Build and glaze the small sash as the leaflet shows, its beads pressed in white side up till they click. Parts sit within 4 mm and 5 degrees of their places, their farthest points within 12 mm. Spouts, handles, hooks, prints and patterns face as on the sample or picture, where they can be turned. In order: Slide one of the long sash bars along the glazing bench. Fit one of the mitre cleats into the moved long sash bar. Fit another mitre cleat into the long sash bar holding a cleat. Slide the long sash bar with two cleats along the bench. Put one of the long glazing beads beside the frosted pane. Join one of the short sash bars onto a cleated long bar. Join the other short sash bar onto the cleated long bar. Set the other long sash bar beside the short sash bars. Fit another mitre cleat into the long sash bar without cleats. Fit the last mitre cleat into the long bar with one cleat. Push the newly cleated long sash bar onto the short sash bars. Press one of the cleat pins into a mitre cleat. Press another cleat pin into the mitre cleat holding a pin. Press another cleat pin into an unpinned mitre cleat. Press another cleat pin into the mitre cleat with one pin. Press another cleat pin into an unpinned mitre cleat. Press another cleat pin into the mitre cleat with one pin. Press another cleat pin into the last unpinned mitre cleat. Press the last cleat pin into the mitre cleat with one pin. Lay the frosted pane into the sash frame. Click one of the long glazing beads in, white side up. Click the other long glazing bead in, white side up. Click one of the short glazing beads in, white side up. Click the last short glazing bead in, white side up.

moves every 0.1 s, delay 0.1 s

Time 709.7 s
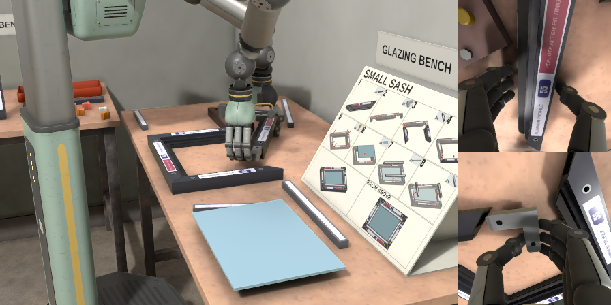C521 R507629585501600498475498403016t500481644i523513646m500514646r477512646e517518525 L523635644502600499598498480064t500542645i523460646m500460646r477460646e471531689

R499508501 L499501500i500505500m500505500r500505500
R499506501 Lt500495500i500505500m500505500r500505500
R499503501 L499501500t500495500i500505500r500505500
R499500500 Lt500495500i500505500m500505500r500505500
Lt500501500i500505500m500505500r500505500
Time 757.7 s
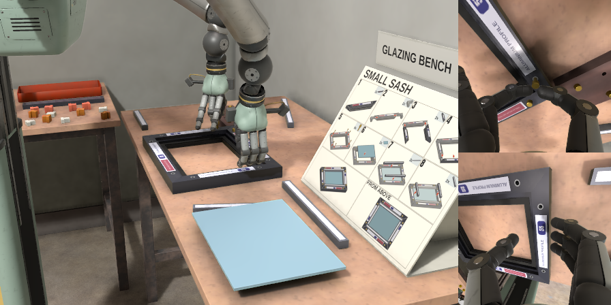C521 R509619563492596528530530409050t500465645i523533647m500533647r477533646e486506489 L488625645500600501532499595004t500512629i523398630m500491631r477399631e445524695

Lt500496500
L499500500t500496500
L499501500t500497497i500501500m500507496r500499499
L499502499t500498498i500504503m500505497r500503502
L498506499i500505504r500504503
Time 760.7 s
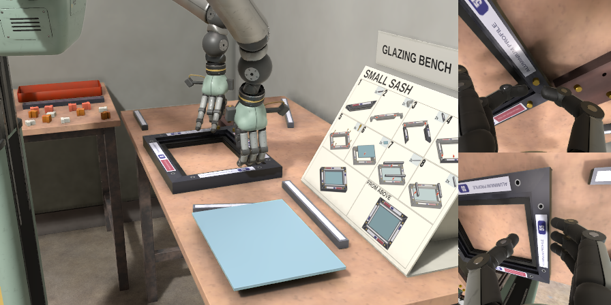C521 R509619563492596528530529409050t500465645i523533647m500533647r477533646e486506489 L488625645500600501532499595018t500519628i523400632m500483630r477404635e445524695

Lr500494495
L499499500
hold
hold
L499495499
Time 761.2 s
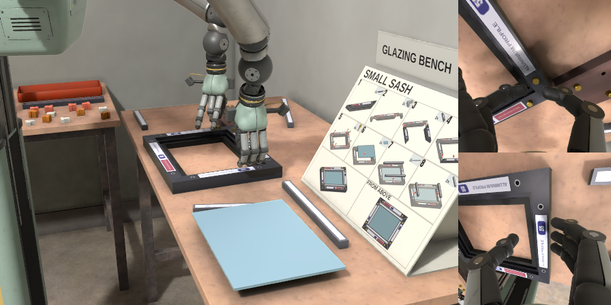C521 R509619563492596528530530409050t500465645i523533647m500533647r477533646e486506489 L488625645500600501532499595020t500520629i523397629m500482630r477398629e445523695

L499490499
L499489499e503492499
R498500498499500500500t500498500i500502500m500502500r500502500 L500492500500499500500e504492498
R495499491497500499500t500494500i500505500m500505500r500506500 L504495504500493500500e502496499
R490499482494500498500t500491500i500508500m500509500r500509500 L509498509500484500500e502498499
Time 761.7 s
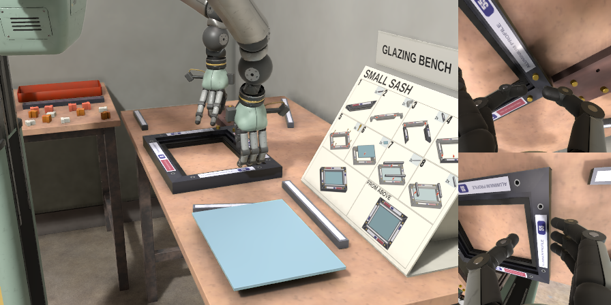C521 R509619563492596528530529409050t500465645i523533647m500533647r477533646e486505489 L489621645500600501532499595020t500520629i523397629m500482630r477397629e445520696

R483499471489500497500t500489500i500511500m500511500r500511500 L515498516500473499500
R479499463486500495500t500488500i500512500m500511500r500511500e498492495 L521497521500465499500
R480499464486500495500t500488500i500512500m500511500r500512500e497504489 L523497524500461500500
R484500471489500497500t500488500i500511500m500512500r500512500e497511489 L523497523500461500500
R489500479492500498500t500489500i500510500m500511500r500510500e499507496 L524497523500461499500
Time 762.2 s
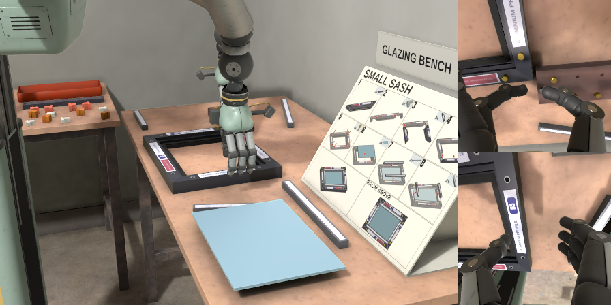C521 R500619547498600509531509405078t500452645i523548647m500547647r477548646e485503484 L498620655500600501479499598020t500520629i523397629m500482630r477397629e445520696

R494498488495500498500m500507500e500501500 L524497522500462499500
R496500494 L520504520500467499500
R497501498499500500500 L514512516500473500500
Rr500501500 L509512509500483499500
L504513504500493499500
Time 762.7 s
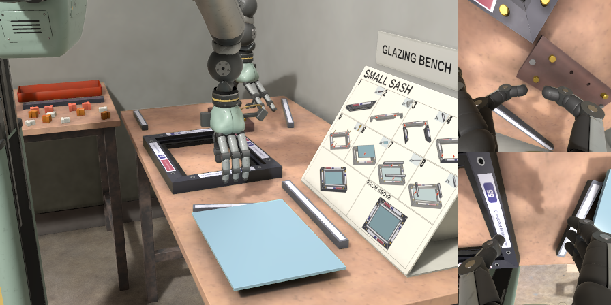C521 R497619541501600500531500405099t500442645i523558647m500558647r477557647e484504483 L510622666500600500424500565020t500520629i523397629m500482630r477397629e448523693

L500508501
R499499499
L499499499
hold
L499500499
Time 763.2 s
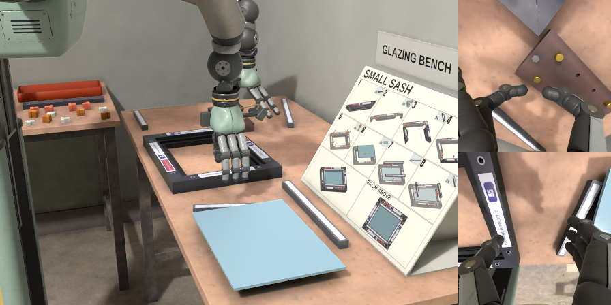C521 R497619541500600500531500405099t500441645i523558647m500558647r477558647e484504483 L511626667500600500420500560020t500520629i523397629m500482630r477397629e448525693

L497504499
L496509499
L497512499500499501500
L498511499t500498500m500502500
L499507499500500500500t500495500m500505500
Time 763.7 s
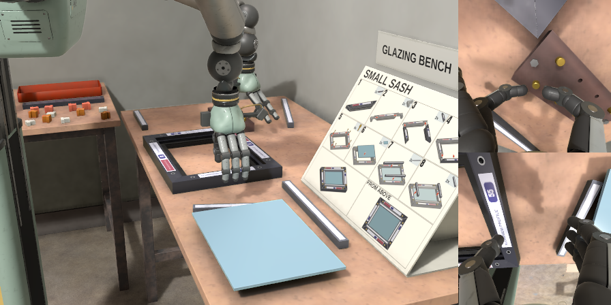C521 R497619541500600500531500405099t500441645i523558647m500558647r477558647e484504483 L510631667499600500419499559020t500520629i523397629m500482630r477397629e448527692

L499502500
Lt500496500m500505500
Lt500497500m500505500
L499499499t500497500m500505500
Lt500497500m500505500
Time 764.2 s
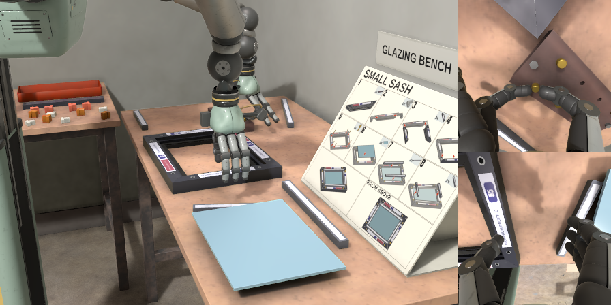C521 R497619541500600500531500405099t500441645i523558647m500558647r477558647e484504483 L510632667499600500420500560008t500515629i523397629m500489631r477397629e448528691

Lt500500499m500502498
Lt500498498i500504503m500505497r500502502
L499498499i500505505r500504503
L499495499t500496498i500505504m500505498r500504504
L499490500i500506505m500506497r500504503
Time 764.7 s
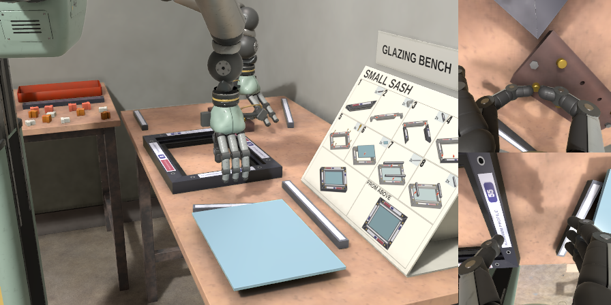C521 R497619541500600500531500405099t500441645i523558647m500558647r477558647e484504483 L510631667499600500420500560006t500514629i523401632m500491630r477400632e448528691

L498486500t500495498i500506504r500506505
L498484499i500507505m500508496r500506505
L499484499t500494497i500507504r500506504
L499487499i500507504m500510495r500502501
L500491497t500493496i500506504r500502501
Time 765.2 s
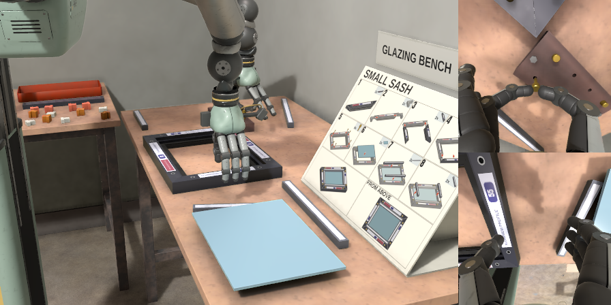C521 R497619541500600500531500405099t500441645i523558647m500558647r477558647e484504483 L510624667500600500420500559006t500514629i523411639m500491631r477408638e447525693

L501495488t500492496i500505503m500511494r500505503
L503497476t500492495i500505503m500512493r500507504
L505498461t500491495i500505503m500513492r500507504e519501482
L506498450i500505502r500507504e525496476
L507498444i500504502r500506503e528496471
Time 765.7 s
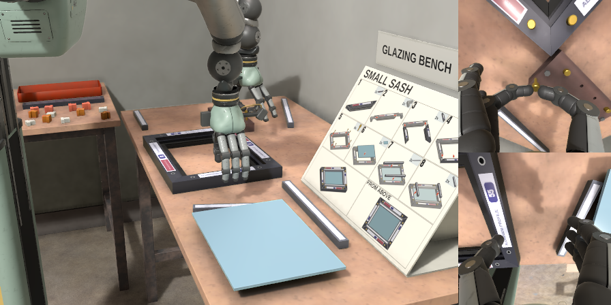C521 R497619541500600500531500405099t500441645i523558647m500558647r477558647e484504483 L512623655500600500420500560005t500514629i523418643m500491631r477415642e451525690

L507498444e529496467
L507499444i500502501r500504501e528495464
L507498446
L507498446
L507498445e522501457
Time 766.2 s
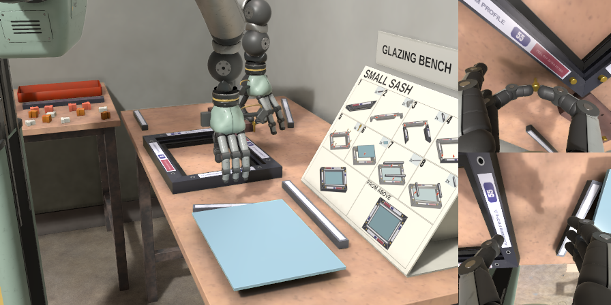C521 R497619541500600500531500405099t500441645i523558647m500558647r477558647e484504483 L516622624499600500420500559005t500514629i523422645m500491631r477422644e465522672

L507499446e521494454
L507498445500500499500e519498451
L507498445e516502449
L506499448e511502451
L506499455e508497454
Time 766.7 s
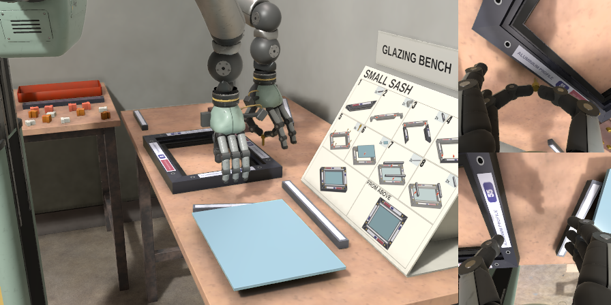C521 R497619541500600500531500405099t500441645i523558647m500558647r477558647e484504483 L521622594500600500420500559005t500514629i523422645m500491631r477422644e476522648

L505498462e506495457
L503498475
L501498485
L499499495500500499500
L499499499
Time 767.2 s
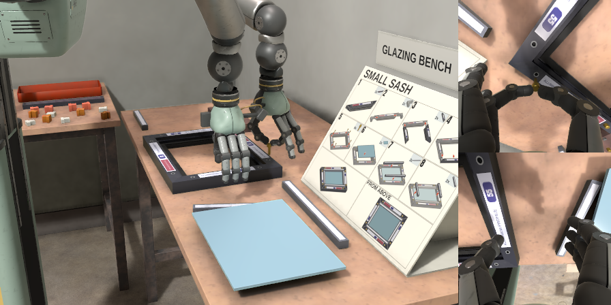C521 R497619541500600500531500405099t500441645i523558647m500558647r477558647e484504483 L523622578500600500420500559005t500514629i523422645m500491631r477422644e478521630

hold
hold
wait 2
L498499502
L498499503
hold
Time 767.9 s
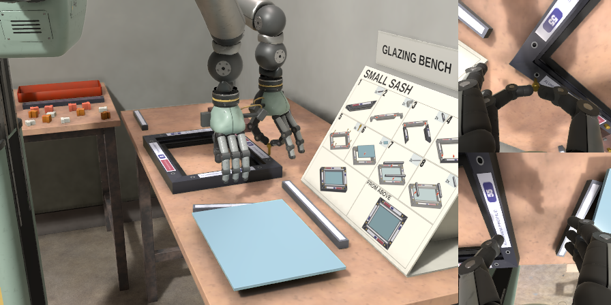C521 R497619541500600500531500405099t500441645i523558647m500558647r477558647e484504483 L523622579500600500420500560005t500514629i523422645m500491631r477422644e478521630

hold
hold
L499500500
L498502500
L497504500
L497505500
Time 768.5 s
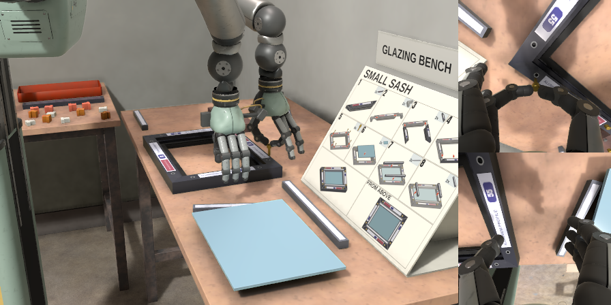C521 R497619541500600500531500405099t500441645i523558647m500558647r477558647e484504483 L523623579500600500420500560005t500514629i523422645m500491631r477422644e478521630

L497505501
L497505501
L498504502
L499503502
L499503502
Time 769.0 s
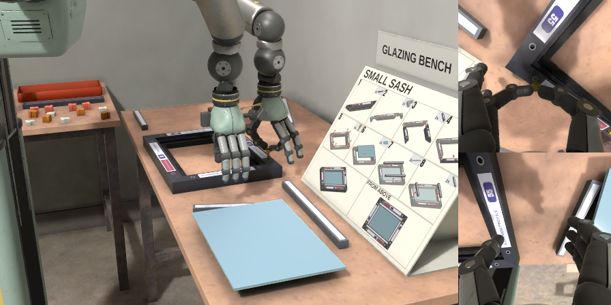C521 R497619541500600500531500405099t500441645i523558647m500558647r477558647e484504483 L522626579500600500420500559005t500514629i523422645m500491631r477422644e478523629

L499503500
L499503500
hold
L499500501
L499499501
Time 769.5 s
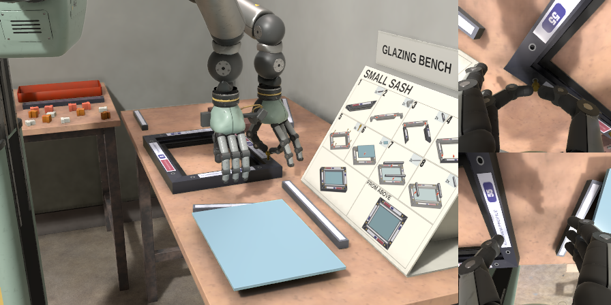C521 R497619541500600500531500405099t500441645i523558647m500558647r477558647e484504483 L522627579500600500420500560005t500514629i523422645m500491631r477422644e478524629

hold
hold
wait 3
Lt500495497m500508496
L499498501t500499499m500502499
Lt500501500m500499500
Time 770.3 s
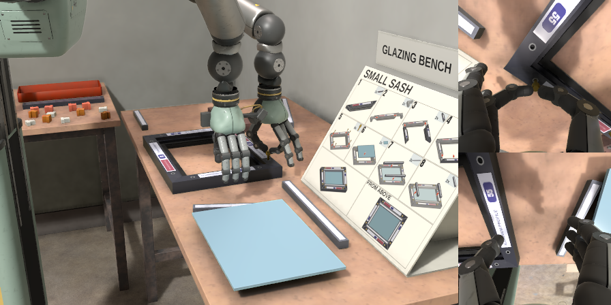C521 R497619541500600500531500405099t500441645i523558647m500558647r477558647e484504483 L523627579500600500420500560005t500514629i523422645m500491631r477422644e478524629

hold
Lt500502500m500498500
L498498500500500501500t500504500i500491495m500495500r500491496
L498496500499500501500i500486492m500494500r500484492
L498494500499501501500t500497500i500477485m500503500r500477485
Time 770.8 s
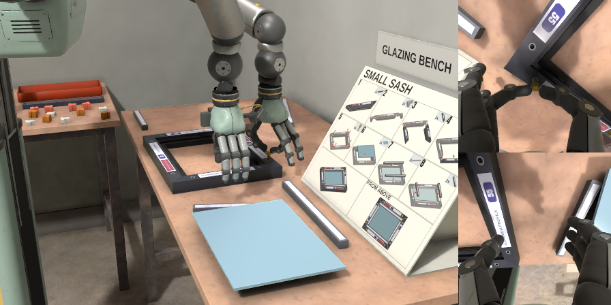C521 R497619541500600500531500405099t500441645i523558647m500558647r477558647e484504483 L522627579500600500420500559011t500516629i523418643m500487631r477417643e478524629

L498495501t500493500
hold
Lt500495499m500506499
Lt500496500m500505500
Lt500496500i500499499m500504500
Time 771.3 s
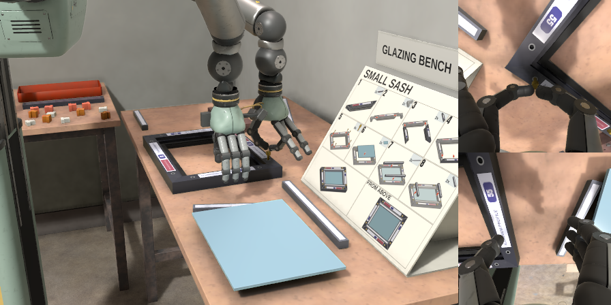C521 R497619541500600500531500405099t500441645i523558647m500558647r477558647e484504483 L522625579499600499420500560000t500510629i523398630m500493631r477398629e478523629

L499500501t500496500
L499501501t500499498m500504497r500500501
L498502501t500499498i500504504m500505497r500504504
L497507501t500499498i500506505r500506505
L497512502t500498499i500506505
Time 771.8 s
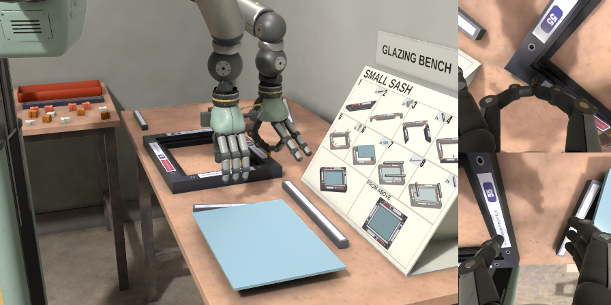C521 R497619541500600500531500405099t500441645i523558647m500558647r477558647e484504483 L522627579499600499420499560000t500509629i523399631m500495631r477399631e478524629

L497519502t500496498m500507497
L497526503t500491495i500505503m500515491r500505503
L496527503500500501500t500486492i500507505m500522485r500507505
L497524503i500507504m500522487r500507504
L499521504t500487495i500507504m500522488r500507504
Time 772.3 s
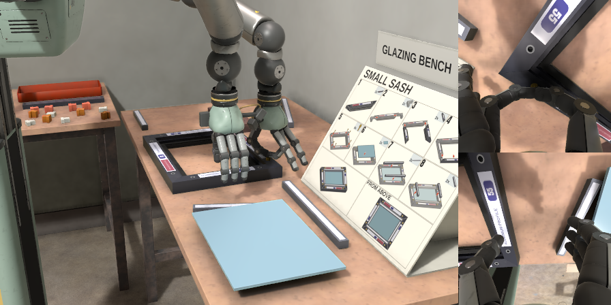C521 R497619541501600500531500405099t500441645i523558647m500558647r477558647e484504483 L522632579499600499420500560000t500508625i523408637m500496626r477408637e477527627

L501521505500500501500i500507504r500507504
L498521507i500506504r500506503
L494521508i500506503m500521489r500505503
L491521506i500507503r500505503
L489521503
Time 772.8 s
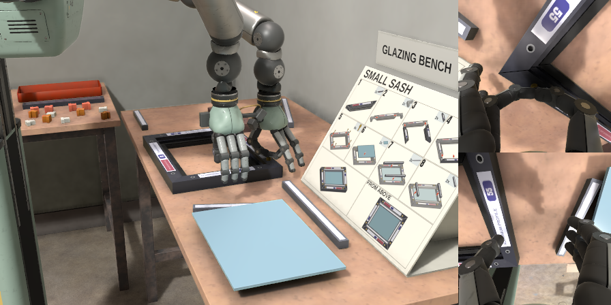C521 R497619541500600500531500405099t500441645i523558647m500558647r477558647e484504483 L522632579500600498420501560000t500508624i523418643m500495625r477417642e477528628

L491521500r500505503
L493521497i500501501
L496521497
L499520498
L497521501
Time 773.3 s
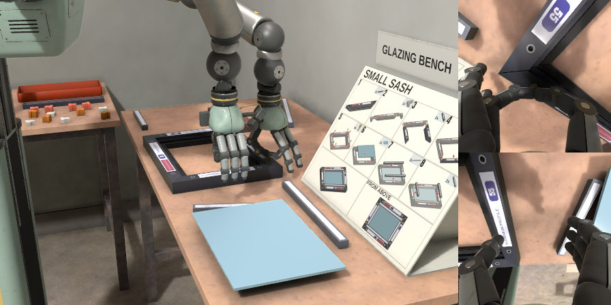C521 R497619541501600500531500405099t500441645i523558647m500558647r477558647e484504483 L522632579500600499420501560000t500508624i523422645m500495625r477422645e477528628

L495518503t500488495m500521490
L495505503t500493499i500494497m500514495r500493497
L497492502t500504503i500486492m500499502r500483490
L498486501t500511504i500482489m500488504r500482489
L498484500t500511503i500483489m500486503r500486491
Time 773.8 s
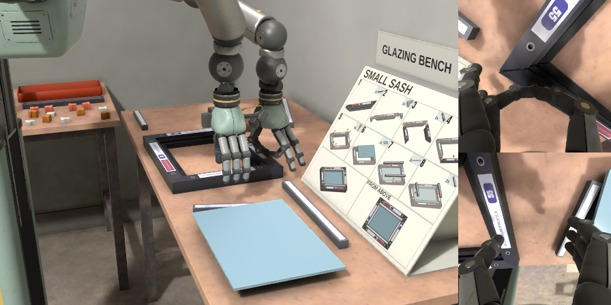C521 R498619541500600500531500405099t500441645i523558647m500558647r477558647e484504483 L523630579499600499420499560000t500510627i523413640m500495628r477412640e477527628

L497486500i500487491r500489491
L497491501t500505501r500493494e501493498
hold
Li500498498
Lr500497497
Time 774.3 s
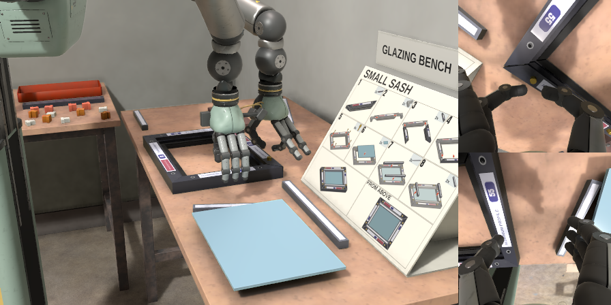C521 R497619541500600500531500405099t500441645i523558647m500558647r477558647e484504483 L522625579499600499420500560020t500519629i523399631m500482631r477399631e478523630

L499499501
hold
L499504500r500497497
L499510500
L500513500
L500512500t500498500i500498498m500502500r500497498
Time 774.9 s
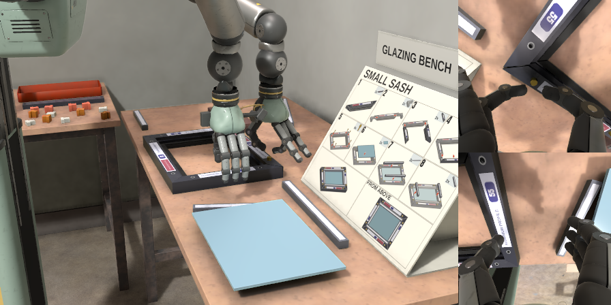C521 R497619541500600500531500405099t500441645i523558647m500558647r477558647e484504483 L522627579498600499420499560020t500520629i523399631m500482631r477400631e477525628

L499508500t500495500m500505500
L499503500m500505500
Lt500496500i500498498m500505500
Lt500497500m500505500
Lt500497500m500505500
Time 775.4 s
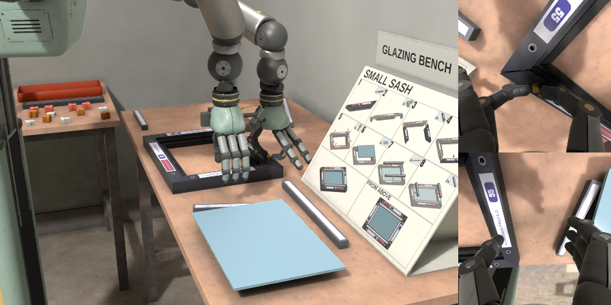C521 R497619541500600500531500405099t500441645i523558647m500558647r477558647e484504483 L523631578499600499420499560011t500516629i523399631m500487631r477398629e477527627

Lt500496500m500505500
L496499500t500501500m500501500
L494499500t500498498i500499499m500505497r500502502
L495500500i500501500r500504504
Lt500497498i500499499m500506497r500505504
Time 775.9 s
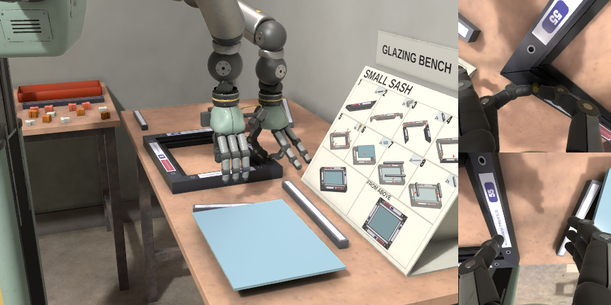C521 R497619541500600500531500405099t500441645i523558647m500558647r477558647e484504483 L522631578499600499420500560006t500514629i523400632m500490631r477398629e477527627

L499500501t500499499i500497497m500502498r500502502
L500500501t500503499i500497498m500496499r500498498
L501500501t500505500m500492500r500496496
L500499501t500506501i500496496m500491501
L499494501t500504501i500496497m500494501
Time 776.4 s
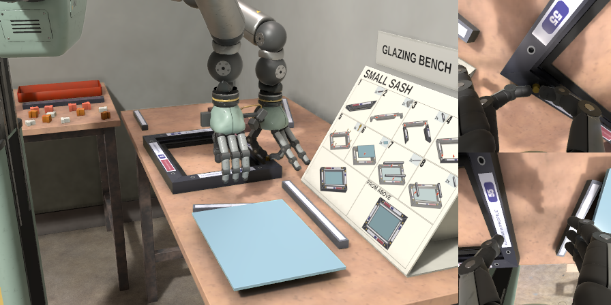C521 R497619541500600500531500405099t500441645i523558647m500558647r477558647e484504483 L522631578499600499420499560011t500516628i523401632m500488630r477401632e477527627

L499489501t500502500r500498498
L499489501
L498491501r500498498
Lr500495495
L499498501
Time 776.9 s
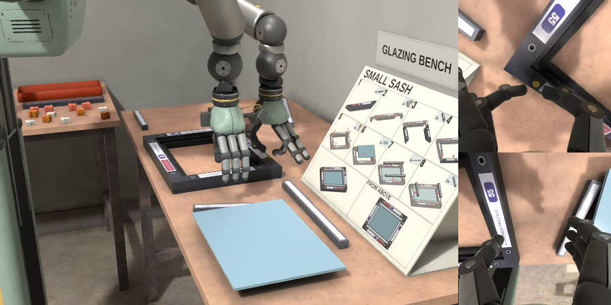C521 R497619541500600500531500405099t500441645i523558647m500558647r477558647e484504483 L522627578499600499420500560020t500519629i523398629m500482631r477403634e477525629

hold
hold
L498494500
L498490500
L499489501
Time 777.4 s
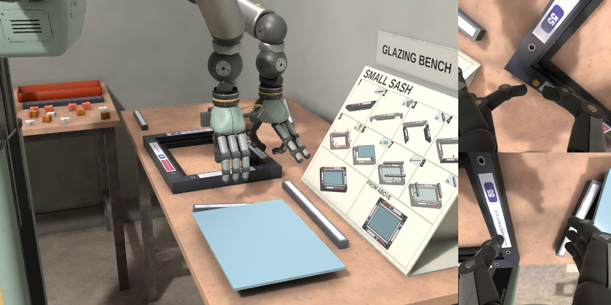C521 R497619541500600500531500405099t500441645i523558647m500558647r477558647e484504483 L522626578499600499420499560020t500520629i523398629m500482631r477402633e478524629

R498499500 L498492503
R492499498 L496494510500498500500
R484499496 L494497520500495500500
R473499493 L490498533500493500500e498496532
R465499491 L486498544500491500500e494489544
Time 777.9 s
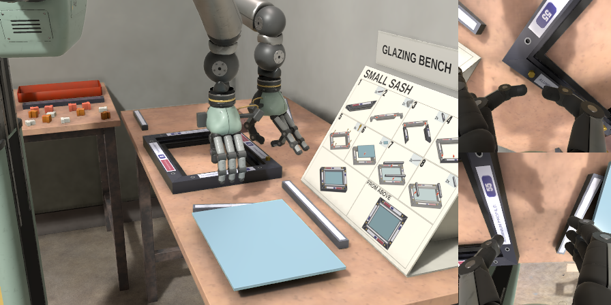C521 R494619540500600500531500405099t500441645i523558647m500558647r477558647e484504481 L521623582499600499418500557020t500520629i523398629m500482631r477402633e478522635

R466499491 L485497550500490500500e492488546
R473499493 L485497551500490500500
R482500495 L485498549500490500500
R489500497 L485497548500489500500
L485497550500489500500
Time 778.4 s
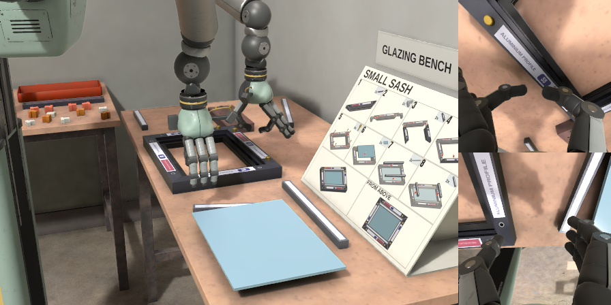C521 R479619536501600500531500405099t500441645i523558647m500558647r477558647e481505476 L514622608499600499409500542020t500520629i523398629m500482631r477402633e472518660

R498499500 L485497549500490500500e480496537
L486497548501490500500e478495534
L486497548501490500500e476496533
L485498549500490500500e475497532
L485497548500490500500e473497530
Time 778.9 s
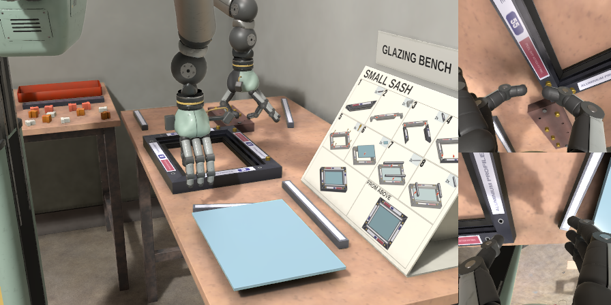C521 R478619535500600500531500405099t500441645i523558647m500558647r477558647e481505476 L507620635500600500402500522020t500520629i523398629m500482631r477402633e459516682

L485497548500489500500e475497526
L486499545500490500500
L489506537500492500500
L492512526501495500500
L495514515501497500500
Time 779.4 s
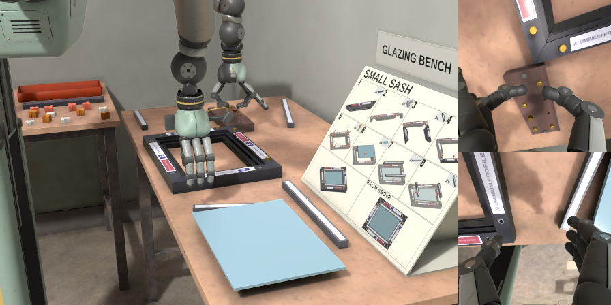C521 R478619535500600500531500405099t500441645i523558647m500558647r477558647e481505475 L499622662500600499400500503020t500520629i523398629m500482631r477402633e444516697

L498512505
L499506500
hold
hold
hold
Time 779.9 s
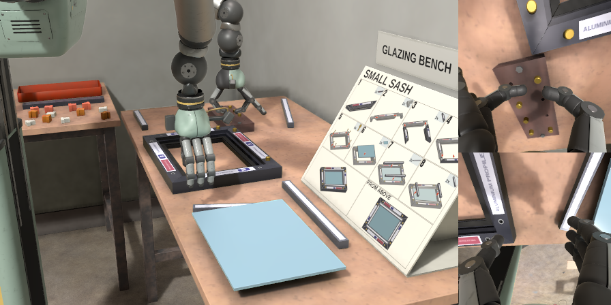C521 R478619535500600500531500405099t500441645i523558647m500558647r477558647e481505476 L499626664500600500400500501020t500520629i523398629m500482631r477402633e443518698

hold
hold
L500499498
hold
hold
hold
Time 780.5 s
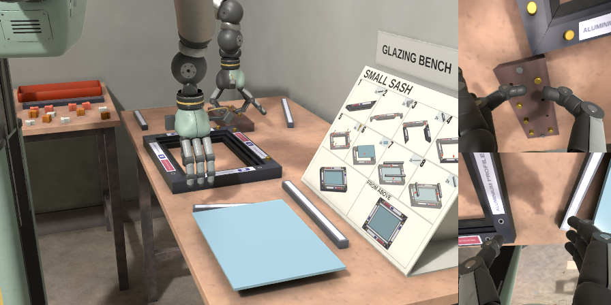C521 R478619535500600500531500405099t500441645i523558647m500558647r477558647e481505476 L499626664500600500400500501020t500520629i523398629m500482631r477402633e443518697

L497504499
L495510499499499501500
L496512500
L499511499500500500500t500498500m500502500
L499507499t500495500m500505500
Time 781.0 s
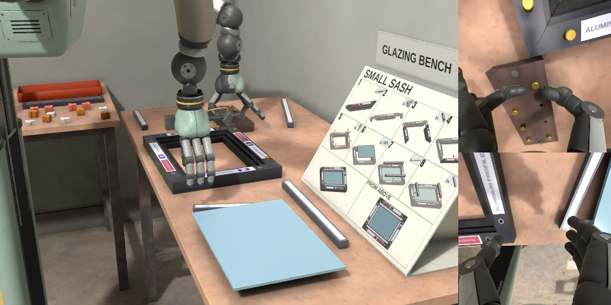C521 R478619535500600500531500405099t500441645i523558647m500558647r477558647e481505476 L498631664499600499400499501020t500519629i523398629m500482631r477402633e444520697

L499502499m500505500
Lt500496500m500505500
L499499499t500497500m500505500
Lt500497500m500505500
Lt500497500m500505500
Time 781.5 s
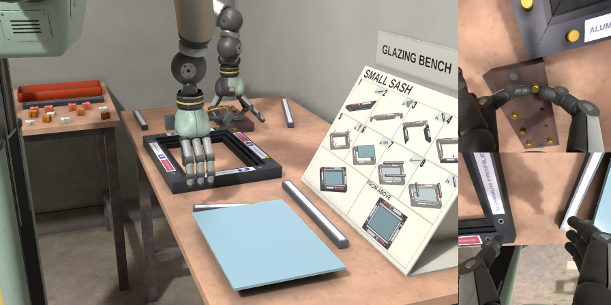C521 R478619535500600500531500405099t500441645i523558647m500558647r477558647e481505476 L498632664499600499400499501008t500515629i523398629m500489631r477402633e444521697

Lt500500499m500502498
Lt500498498i500503503m500505496r500497498
L499498500i500506505r500499499
L499495500t500497498m500505498
L499490499t500496498m500506498r500502502
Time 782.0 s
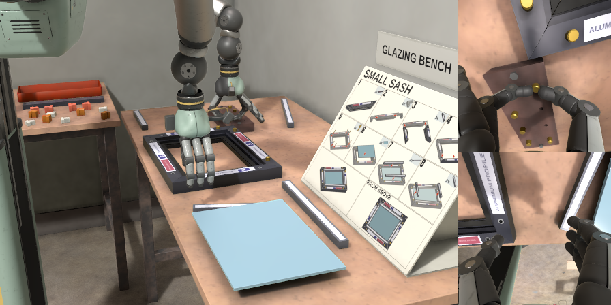C521 R478619535500600500531500405099t500441645i523558647m500558647r477558647e481505476 L498631664499600499400499501006t500514629i523401633m500490630r477401633e444521697

L499486499i500505503r500505504
L499484499t500495498i500506504m500507497r500506504
L499484500t500494497i500507504m500508495
L499487500i500506504m500509495r500505503
L500491497t500493496i500505503m500510494r500507504
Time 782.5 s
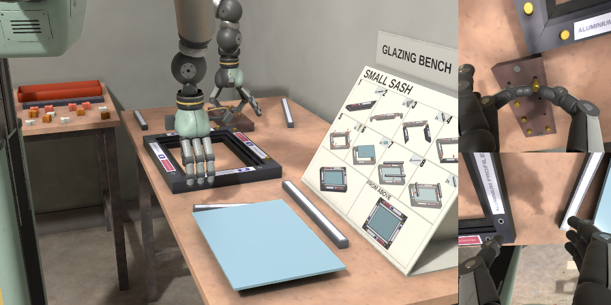C521 R478619535500600500531500405099t500441645i523558647m500558647r477558647e481505476 L498624664500600499400500501006t500514629i523410638m500491631r477408637e442518698

L501495489i500505503m500511494r500507504
L503497477500501500500t500492496i500506503m500512493r500507504
L506499462500502500500t500492495i500506503r500506503
L508499451500502500500i500505503r500506503
L509498446501503500500
